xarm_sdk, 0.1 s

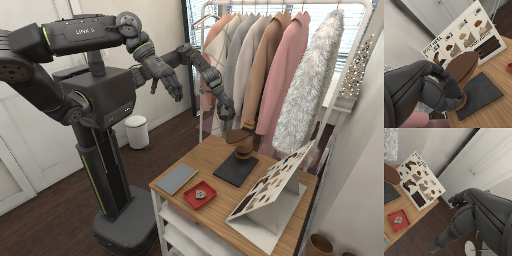R 492 -133 526, 0 0 -100, 100 0 0, 81, tips 13 -10 103, 18 89 104, 3 90 105, -11 90 102, -24 88 86. L 594 192 304, -1 -1 -100, -98 18 1, 36, tips 12 -15 104, 21 -64 106, 5 -64 105, -9 -35 47, -18 -35 43. Base. Camera 812 -615 761, -37 76 -53, 90 43 -1
right.set_servo_cartesian([492.1, -133.0, 526.4, -179.9, 0.0, 89.9])
right.set_gripper_position(850)
right.move_thumb(12.5, -10.4, 103.3)
right.move_index(17.8, 89.0, 104.3)
right.move_middle(3.3, 89.6, 105.3)
right.move_ring(-10.5, 89.9, 102.2)
right.move_little(-23.7, 87.8, 85.8)
left.set_servo_cartesian([594.0, 192.2, 304.4, 179.5, -0.7, -100.4])
left.set_gripper_position(381)
left.move_thumb(12.4, -15.2, 104.3)
left.move_index(20.7, -63.7, 105.5)
left.move_middle(5.0, -64.3, 105.5)
left.move_ring(-8.8, -35.4, 47.1)
left.move_little(-18.3, -34.6, 42.8)
base.move(0.0, 0.0, 0.0)

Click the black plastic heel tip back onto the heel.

right.set_servo_cartesian([492.1, -133.2, 526.4, -179.9, 0.0, 89.9])
left.set_servo_cartesian([648.2, 243.1, 302.7, 180.0, -0.4, -101.2])
left.set_gripper_position(227)
left.move_thumb(13.5, -30.3, 101.3)
left.move_index(18.9, -54.5, 103.6)
left.move_middle(4.7, -57.2, 103.0)
left.move_ring(-8.9, -35.6, 46.9)
left.move_little(-18.0, -34.6, 42.7)
base.move(-0.1, 0.1, 0.0)
